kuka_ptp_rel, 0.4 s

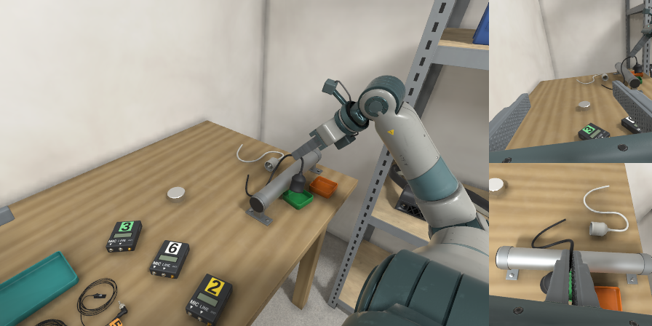R joints -12 60 54 128 -105 100 12, 441 -583 963, 64 0 -77, 1 -100 0, 5. L joints 82 49 -85 105 -18 23 -79, 648 28 1044, 21 -98 -7, -98 -21 -2, 128. Torso joints 586. Camera 117 -63 1331, 60 -58 -56, -69 -72 0

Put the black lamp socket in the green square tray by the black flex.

R: PTP_REL {A1 -0.83, A2 -1.26, A3 0.02, A4 0.25, A5 -0.88, A6 -0.59, A7 -0.92}
R: GRIP(0.4)
